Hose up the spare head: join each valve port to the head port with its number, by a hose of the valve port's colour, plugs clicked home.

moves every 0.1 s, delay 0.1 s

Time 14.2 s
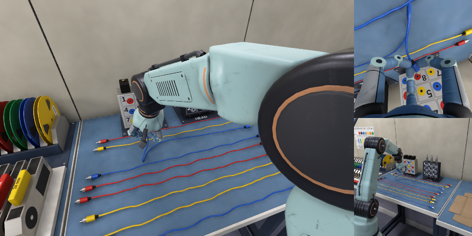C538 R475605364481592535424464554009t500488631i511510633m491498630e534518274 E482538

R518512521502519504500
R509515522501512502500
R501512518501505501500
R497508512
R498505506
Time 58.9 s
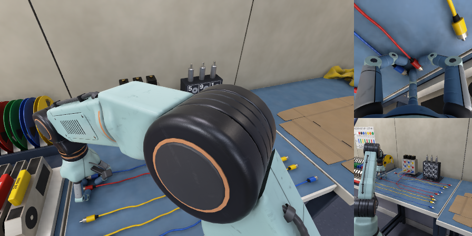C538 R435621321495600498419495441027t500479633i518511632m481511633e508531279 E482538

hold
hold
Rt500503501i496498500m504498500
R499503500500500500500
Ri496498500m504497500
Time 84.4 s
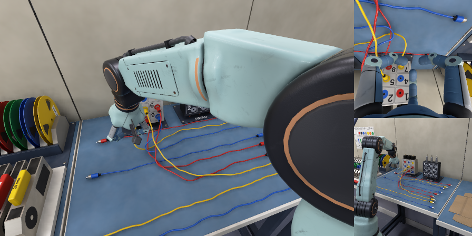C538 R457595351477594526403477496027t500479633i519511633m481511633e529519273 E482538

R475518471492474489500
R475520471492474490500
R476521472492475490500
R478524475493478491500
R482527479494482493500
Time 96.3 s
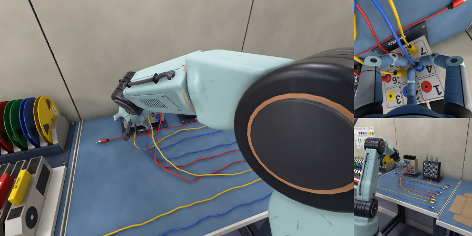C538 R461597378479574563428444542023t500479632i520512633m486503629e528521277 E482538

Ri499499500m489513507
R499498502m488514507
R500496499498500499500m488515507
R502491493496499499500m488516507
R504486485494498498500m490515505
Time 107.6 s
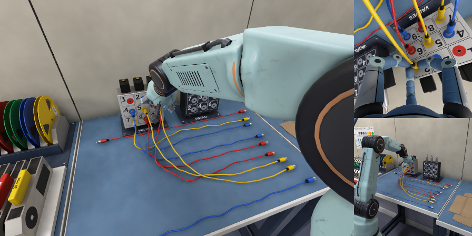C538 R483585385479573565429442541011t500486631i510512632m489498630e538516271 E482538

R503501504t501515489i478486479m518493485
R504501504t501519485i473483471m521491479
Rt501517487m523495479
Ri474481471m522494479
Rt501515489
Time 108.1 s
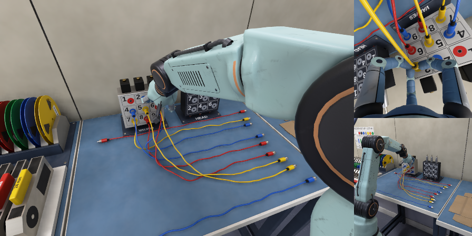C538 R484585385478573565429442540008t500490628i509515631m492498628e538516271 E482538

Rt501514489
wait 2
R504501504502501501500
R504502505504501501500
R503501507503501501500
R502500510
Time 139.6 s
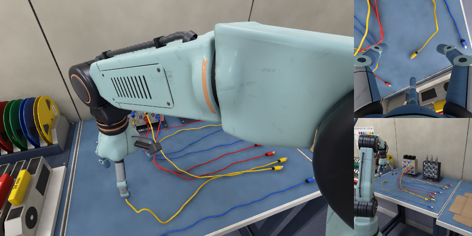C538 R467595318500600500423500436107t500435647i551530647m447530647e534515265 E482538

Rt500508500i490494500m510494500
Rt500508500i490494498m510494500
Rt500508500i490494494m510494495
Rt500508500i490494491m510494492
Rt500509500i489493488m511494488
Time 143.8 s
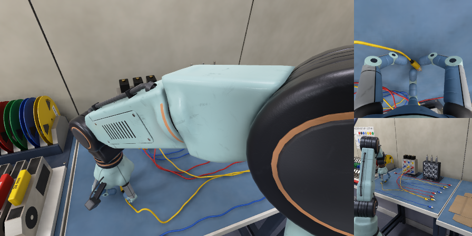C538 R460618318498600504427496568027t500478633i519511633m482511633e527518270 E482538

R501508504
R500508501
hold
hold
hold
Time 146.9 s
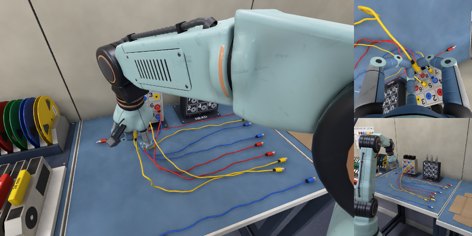C538 R472588343491597522435477572009t500488631i513510634m491499630e536515266 E482538

R521486546510506504500
R521495546511505504500
R520502545510505504500
R514508542508504503500
R505512536506503502500
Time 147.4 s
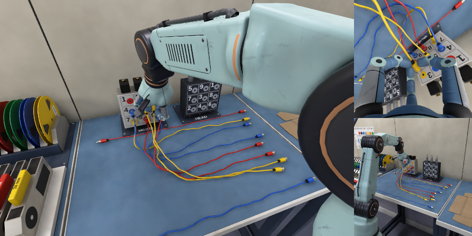C538 R483583369487591539444460573009t500488631i512510634m491499630e537516269 E482538

R499514527
R496513518
R496508511
R498504505
R500502502
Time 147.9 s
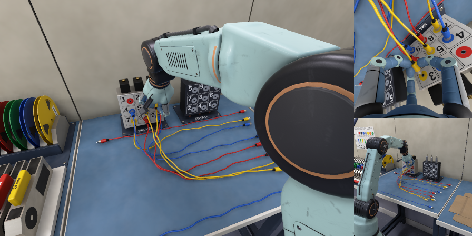C538 R482588380486589543446457572009t500488631i512510634m491499630e533520278 E482538

hold
hold
hold
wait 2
R498499505501503502500
R497498511501506504500
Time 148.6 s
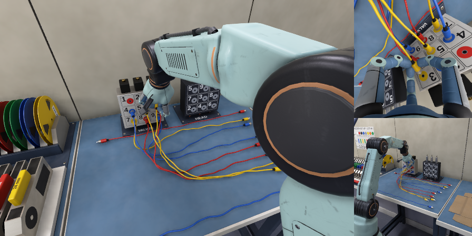C538 R482589381486589543447456573009t500488631i512510634m491499630e533520278 E482538

R497499511500505503500
R498500508501501501500
R500499504503498499500
R501496502504497499500
R501495502506496499500
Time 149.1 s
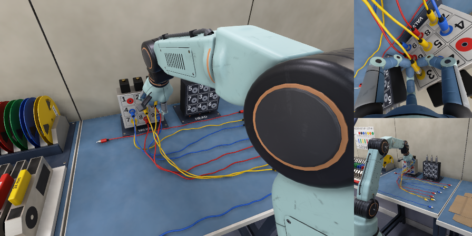C538 R482588384486587546451453573009t500487631i513509634m491498630e533521280 E482538

R502495502507494498500
R502494501508493498500
R502495501508493498500
R502495502509493497500
R502495502510493497500
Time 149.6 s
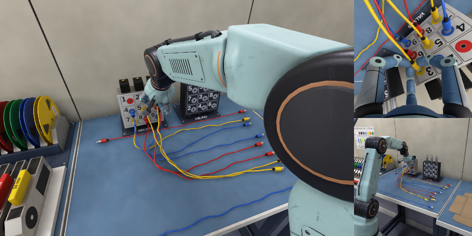C538 R483587384483582555442447562010t500487631i513508634m491497631e535518275 E482538

R502494501510492498500
R502494502509492498500
R501497502506495498500
hold
hold
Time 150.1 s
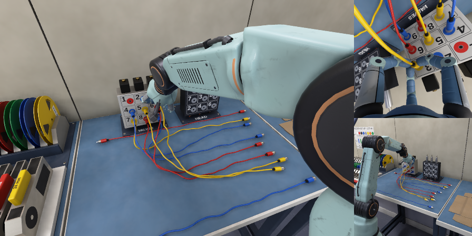C538 R484584385479573565433441545009t500487631i514508634m492498631e538516271 E482538

R501500503
R502499504t500509495i481490486m513499491
R503499504t500516489i473486475m521494481
Rt500520484i468484467m525491473
R502500503t500519485
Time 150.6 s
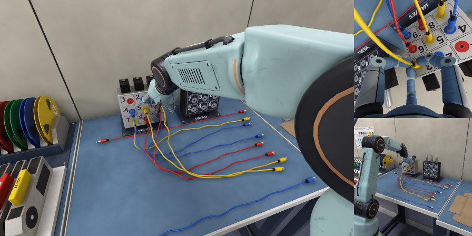C538 R484584385479573565433441545008t500489630i515508634m493498630e538516271 E482538

Rt500518486i467483466m524491474
Ri468484467
Rt500517487
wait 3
R501500504
R500500507
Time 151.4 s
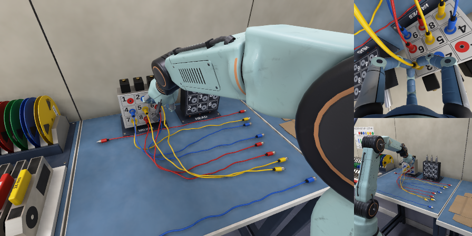C538 R484584385479573565432441545007t500489630i515508634m493498630e538516271 E482538

R499500511
R498500513t500518486i469483468m524492475
R498500514
R498500515
R498501515
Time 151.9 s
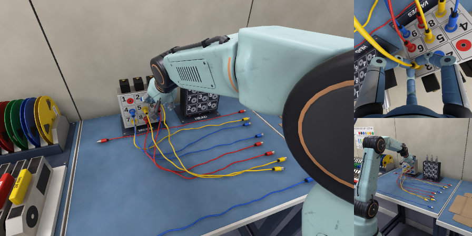C538 R483584388479573565432441545007t500489630i516504632m494497629e537517274 E482538

hold
R498501513i467487471
R500501507499500500500
R502501502
R502501500
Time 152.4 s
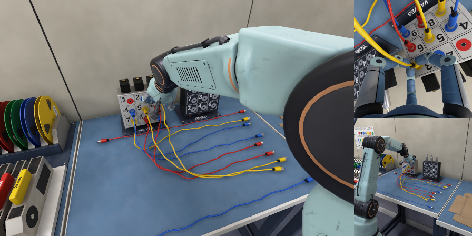C538 R484584387479573565433441545007t500489629i516504632m494497629e537517273 E482538

R502501499
R502500500i468485470
hold
hold
Rt500509493i481490487m514495488
Rt500499500i499499500m501500500
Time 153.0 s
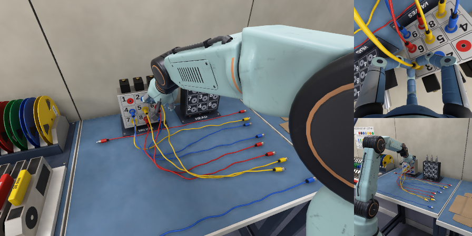C538 R484584386479574564433441545006t500490630i515506633m493499630e538516272 E482538

Rt500498500i501500500m499501500
Rt500496500i502501500m497502500
Rt500496499i501502499m496502500
Rm497502500
hold
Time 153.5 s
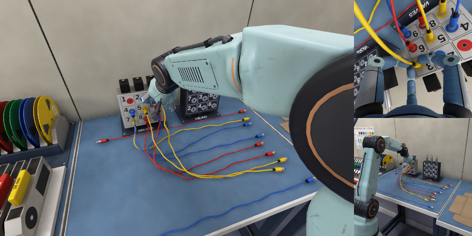C538 R484584386479574564433441545014t500485630i520507634m490500630e537516272 E482538

Rt500501500
hold
Ri500501499
hold
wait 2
Ri500499500
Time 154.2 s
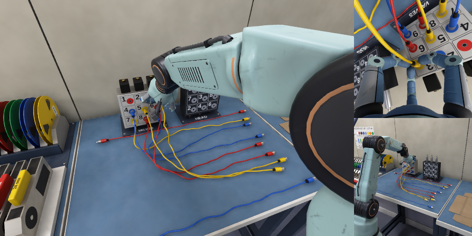C538 R484584386479574564433441545016t500485630i520509633m489501630e537516272 E482538

hold
R499500500m499501500
hold
hold
hold
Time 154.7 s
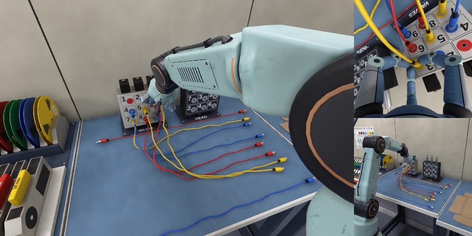C538 R484584386479574564433441545016t500485630i520508633m489501630e537516272 E482538

Rm500502501
hold
hold
R499501500
hold
hold
Rm501502501
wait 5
Rm501503500
R499500500
hold
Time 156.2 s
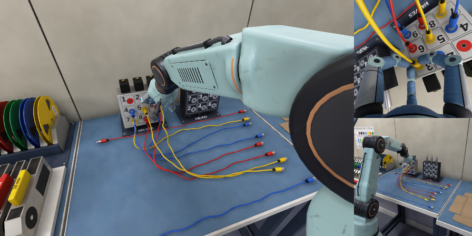C538 R484584386479573565433441545016t500485630i520508633m489501630e537516272 E482538

R499501499499502501500
R499501497498505504500
R500501494497508507500
R501502492497512510500i497499501m500499500
R501502492496513511500
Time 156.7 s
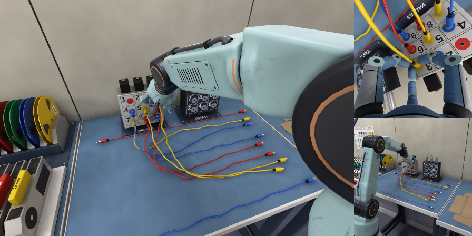C538 R484585384479574564443438553016t500485630i520508633m489503630e538516270 E482538

R501502492496512510500m500498500
R501501494497509508500
hold
Rt500499501i499501499m496504501
Rt500497502m496506501
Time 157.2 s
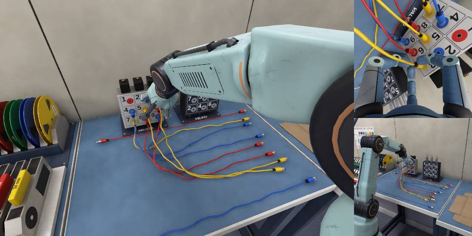C538 R484585381479574564461434564014t500485630i517507634m489502630e539515268 E482538

R500500500500501500500i499501499m496506501
Rt500497502i499501500m498504501
Rt500499501i499501500m499502501
hold
R500501499
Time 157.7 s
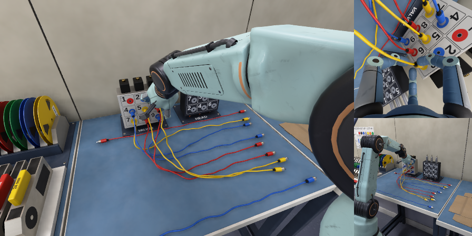C538 R484585381480574564461434564019t500482633i516508633m485508632e539515268 E482538

R500503497
R500503497
hold
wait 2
Rt500505500i495497500m504498501
hold
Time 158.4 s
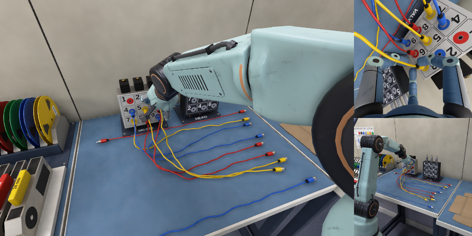C538 R484586380480574564461434564019t500482633i515509633m485508632e539515268 E482538

Rt500505500m504498500
Rt500505500i495497500m505497500
Rt500504500i500500499m505497499
Rt500505500i500500499m501500499
R500500500t500505500
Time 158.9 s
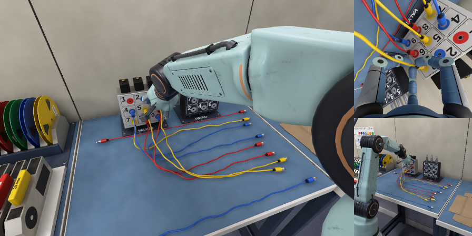C538 R484586380480574564461434564007t500489633i511506634m490505633e539515268 E482538

Rt500505500
Rt500506499
Rt500506499
Rt500502499m501500500
Rt500508493i487493491m512493491
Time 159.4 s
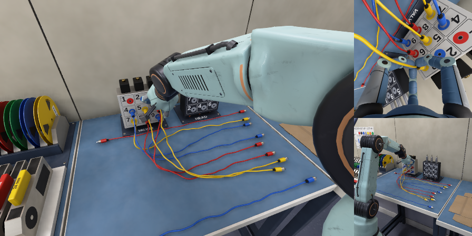C538 R484586380480574564461434564004t500496633i512507633m489506632e539515268 E482538

Rt500515486i478488481m521488481
Rt500517484i477487478m523487478
Rt500514489i482490484m519489484
Rt500510492i486492488m515491488
Rt500508494i489494491m512492491
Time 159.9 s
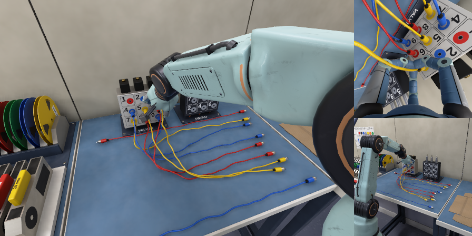C538 R484586380480574564461434564000t500499630i507504630m493505630e539515268 E482538

Rt500509494
Ri488494491
R500501501t500509493
R500503502t500512491i485492487m515490487
R499504504t500514489i482490484m518489484
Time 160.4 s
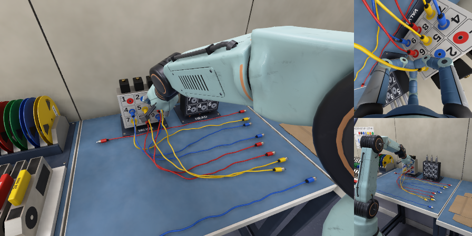C538 R484586380480574564461434564000t500498631i508504631m492505631e539515268 E482538

R498503507t500516487i480489481m520488481
R498501508t500517484i478487477m522486477
R497500509t500518483i476486475m524485474
R497499509t500517483i477487475
R497500509t500513487i481489481m520488481
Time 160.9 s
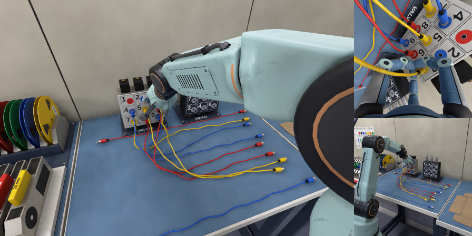C538 R483587384480574564461434564000t500499631i508505631m493505631e537516271 E482538

R498499507t500509490i485492486m515491486
Rt500505494i490495491m510494491
Rt500502497i495499496m505498496
Rt500498500i501503500m500502500
Rt500498500i501504500m499503500
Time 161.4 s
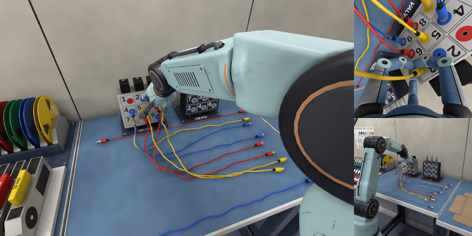C538 R483587387480574564461434564000t500496631i508504631m493504631e536517273 E482538

hold
hold
R502500494i499501500
R504500488i498500500
R504499488t500508494i488493491m511494491
R502499492t500516487i479487480m521488480
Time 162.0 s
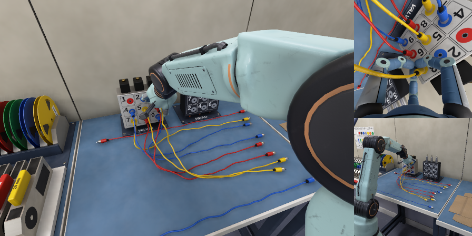C538 R484587383480574564461434564003t500495631i510507631m491507631e538516270 E482538

R501500496t500520482i475486472m524485473
Rt500515487i480488479m519488480
Rt500497503i500499503m498499503
Rt500497503i500498503m499498503
Rt500498503i499498503
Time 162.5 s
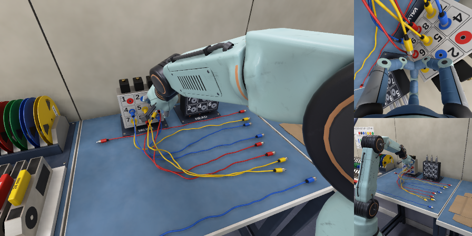C538 R484587382480574564461434564000t500496631i506505631m493506630e538515269 E482538

Ri497498500m502498501
Rm503498500
Rt500501499i498498498m502498499
R501497495499500499500t500506495i492495493m507495494
R504490487496500499500t500503497i496497496m502498497
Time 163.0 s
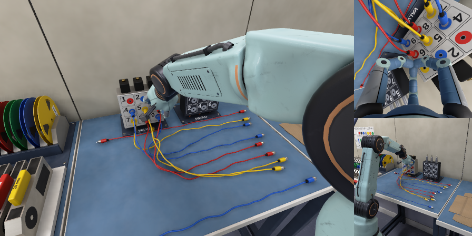C538 R484587382480574564461434565000t500493633i507504634m493505633e539515269 E482538

R506486478492500498500t500503498
R505488472488502497500
R502493470486504497500
R499499471484506497500i496498497m503498498
R498503473483506497500
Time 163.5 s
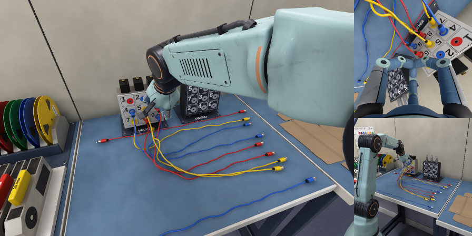C538 R486582369485584552461447575000t500494633i507504633m493505632e541513264 E482538

R497506474483506497500i497498497
R498506474483507496500
R498506474482507496500t500502498
R497506474483506497500
R498506474483506497500
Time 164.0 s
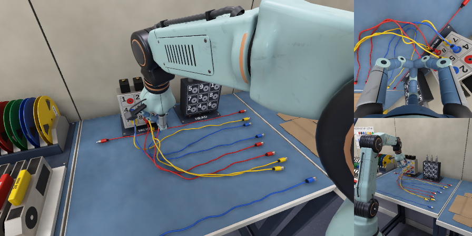C538 R485585354495597524469476592000t500494633i507505633m493505632e538515268 E482538

R498505477485506497500t500502499i497498498
R498504483489504498500
R499503490493503499500
R500501496496501499500
hold
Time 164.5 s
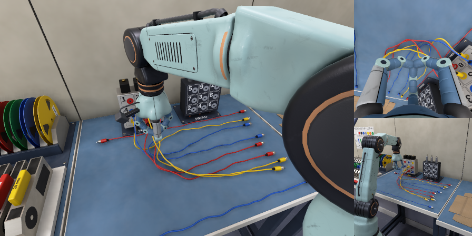C538 R485588342500600501478499597000t500494632i507505633m493505632e535517271 E482538

R500501500500500500500i497499498
hold
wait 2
Rt500499501i499500500m501499501
Rt500486510i512507510m492504507
Rt500460518i532519518m468517519
